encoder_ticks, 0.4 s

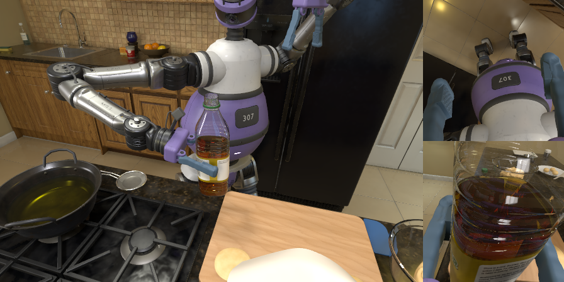R joints 73 98 -86 125 1 18 -92, 456 -318 1101, 69 70 -16, 69 -71 -14, 79. L joints 144 6 -101 74 142 -101 68, 377 -7 1328, 0 0 -100, 0 -100 0, 100. Torso joints 259. Camera 878 -580 1446, -74 43 -51, 49 87 2
2881,3168,1064,3471,2064,2251,1001,79,3682,2120,900,2891,3669,896,2820,100,259

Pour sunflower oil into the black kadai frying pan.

2919,3410,995,3541,2099,2367,1020,72,3683,2122,900,2894,3669,897,2821,100,259
